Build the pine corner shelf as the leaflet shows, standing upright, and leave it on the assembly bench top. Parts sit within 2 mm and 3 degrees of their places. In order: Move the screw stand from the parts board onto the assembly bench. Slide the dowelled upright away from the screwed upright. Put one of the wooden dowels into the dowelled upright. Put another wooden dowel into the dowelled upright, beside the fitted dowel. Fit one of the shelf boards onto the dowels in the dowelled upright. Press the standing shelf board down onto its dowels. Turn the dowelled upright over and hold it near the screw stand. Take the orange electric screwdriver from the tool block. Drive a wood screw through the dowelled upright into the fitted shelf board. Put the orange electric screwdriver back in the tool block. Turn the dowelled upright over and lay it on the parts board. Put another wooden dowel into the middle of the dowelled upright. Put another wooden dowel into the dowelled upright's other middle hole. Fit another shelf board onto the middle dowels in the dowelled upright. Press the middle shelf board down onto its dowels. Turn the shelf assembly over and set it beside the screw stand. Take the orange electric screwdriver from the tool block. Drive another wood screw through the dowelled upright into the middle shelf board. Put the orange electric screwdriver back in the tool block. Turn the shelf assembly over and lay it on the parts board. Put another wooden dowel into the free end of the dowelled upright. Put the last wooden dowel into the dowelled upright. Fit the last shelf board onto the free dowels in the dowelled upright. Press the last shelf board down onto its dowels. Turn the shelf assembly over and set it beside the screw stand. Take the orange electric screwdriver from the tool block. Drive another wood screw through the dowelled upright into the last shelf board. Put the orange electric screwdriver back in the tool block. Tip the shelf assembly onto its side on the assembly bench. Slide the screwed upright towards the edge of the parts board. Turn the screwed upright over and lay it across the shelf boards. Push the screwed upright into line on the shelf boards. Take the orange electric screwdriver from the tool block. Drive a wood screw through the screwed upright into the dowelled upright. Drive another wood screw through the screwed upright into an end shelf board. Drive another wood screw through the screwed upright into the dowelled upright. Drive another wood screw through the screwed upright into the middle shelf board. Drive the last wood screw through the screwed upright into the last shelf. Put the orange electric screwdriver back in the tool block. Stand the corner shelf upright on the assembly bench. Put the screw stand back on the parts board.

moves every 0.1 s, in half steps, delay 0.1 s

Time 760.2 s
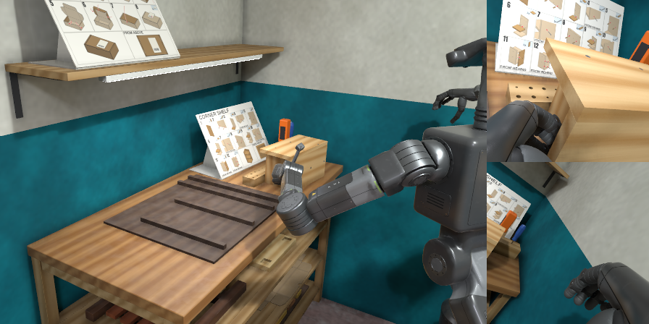C520 R696587643475591534447458573069t515504624i521589625m504589625r488590622l472592608e783595584 L553656642553555565578501437021t515472624i521435625m504436625r488438622l472436609e543635516

Lt500496500i500504500m500505500r500505500l500505500
Lt500496500i500504500m500505500r500500499l500505500
Lt500496500i500504500m500499500r500499499l500505500
Lt500499500i501500500m500501500r500502499l500502500
